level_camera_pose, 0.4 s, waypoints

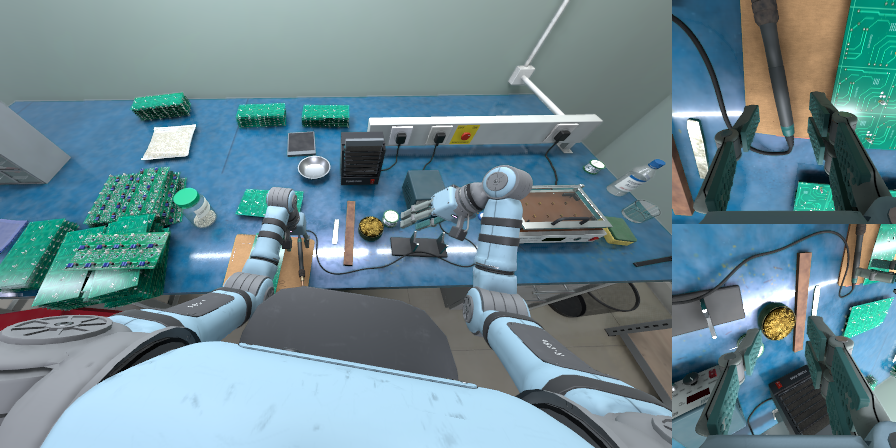R 214 513 338, -46 86 20, -87 -48 7, 44. L -130 675 359, 3 100 -1, -100 3 2, 48. Camera 733, 0 84 54, 100 0 0
R554628334454586520413452507044 L468669340503600499400503502048

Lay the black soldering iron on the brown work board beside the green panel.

L462652336508599513400507505050
